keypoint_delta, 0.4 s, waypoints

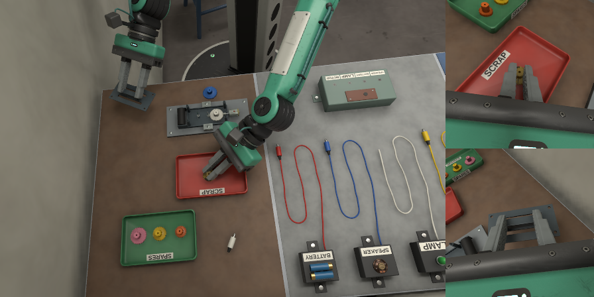R -266 597 399, -32 56 -77, -92 1 39, 39. L -74 666 207, -69 58 -44, -53 1 85, 11. Base. Camera 691, -6 93 37, 100 7 0

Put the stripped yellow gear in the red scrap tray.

R500500500491500504509500496 L500502500492500513508500487 B500500500
